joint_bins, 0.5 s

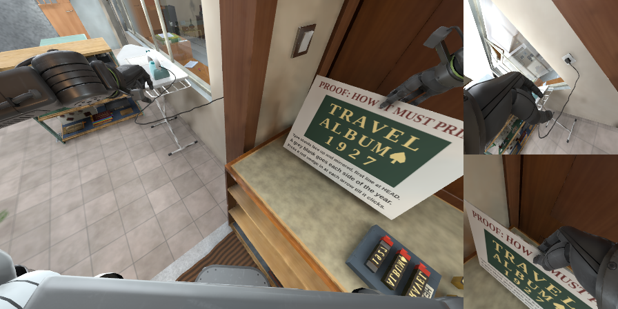R joints 143 74 -126 101 88 -74 73, 524 -394 304, 12 37 -92, 77 -62 -15, 0, tips 13 35 104, 18 45 106, 4 43 105, -9 40 102, -22 40 91. L joints 123 71 -108 126 48 -60 68, 544 261 309, 47 0 -88, -88 0 -47, 18, tips 12 -17 104, 12 -61 106, 6 -36 63, -8 -34 56, -17 -33 50. Torso joints 729. Base. Camera 131 2 535, 65 3 -76, 5 -100 0

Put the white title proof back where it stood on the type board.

108 123 127 100 133 149 107 0 128 128 128 128 128 128 128 125 126 128 128 128 128 128 128 128 128 128 128 128 128 128 58 128 128 128 128 128 128 128 128 128 128 128 128 128 128 128 128 128 128 128
